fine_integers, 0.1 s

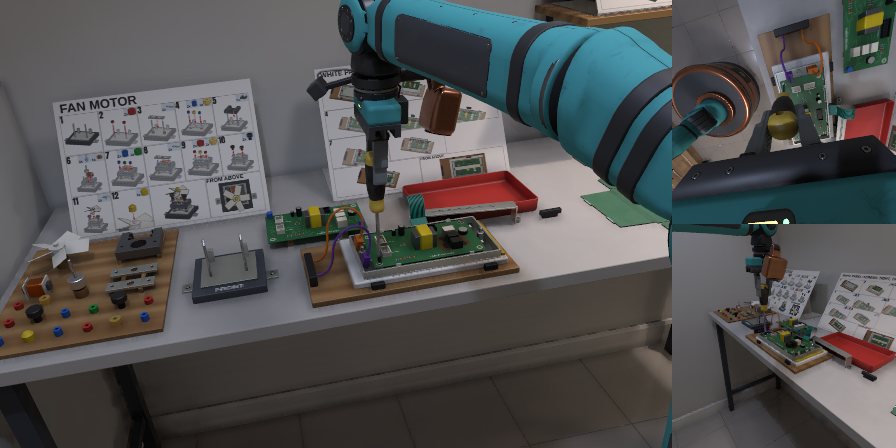R 561 272 215, -1 3 -100, 98 21 0, 31. Camera -210 266 566, 86 9 -50, 5 -100 -8
56111,27203,21478,-19579,-24277,-289,3093

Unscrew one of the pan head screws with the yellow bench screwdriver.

56243,27302,21247,-11480,-28944,-153,29
